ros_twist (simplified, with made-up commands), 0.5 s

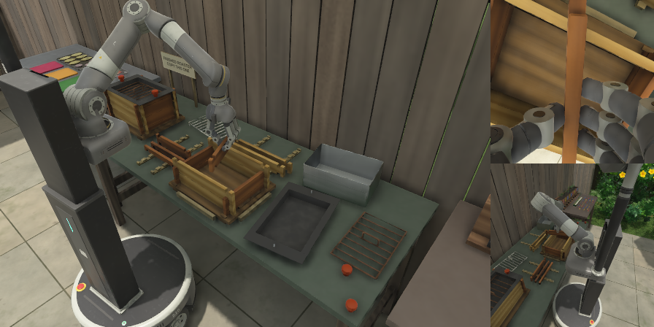R 374 -369 239, 1 -2 -100, 26 -96 2, 9, tips 0 -18 175, 30 15 178, 0 15 178, -30 15 178. Base. Camera -533 -1165 1016, 64 49 -59, 58 -81 -4

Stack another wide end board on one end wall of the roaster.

twist: {linear: {x: -0.058, y: -0.210, z: -0.013}, angular: {x: -0.01, y: 0.00, z: -0.52}}
gripper: {position: 0.000}
thumb: {thumb_x: 0.000, thumb_y: 0.000, thumb_z: 0.000}
index: {index_x: 0.000, index_y: 0.000, index_z: 0.000}
middle: {middle_x: 0.000, middle_y: 0.000, middle_z: 0.000}
ring: {ring_x: 0.000, ring_y: 0.000, ring_z: 0.000}
cmd_vel: {linear: {x: 0.000, y: 0.000}, angular: {z: 0.000}}
